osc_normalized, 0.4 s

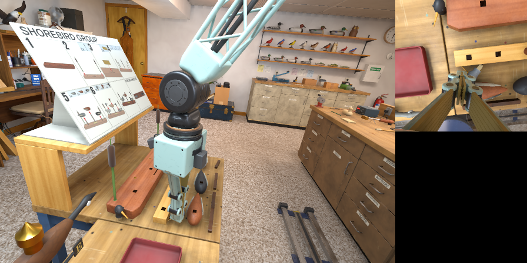R 869 -190 841, 0 0 -100, -24 -97 0, 0. Camera 780 215 1254, 12 -92 -37, -98 -17 9

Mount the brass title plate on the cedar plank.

[-0.001, 0.002, 0.248, 0.004, -0.005, 0.000, 0.55]
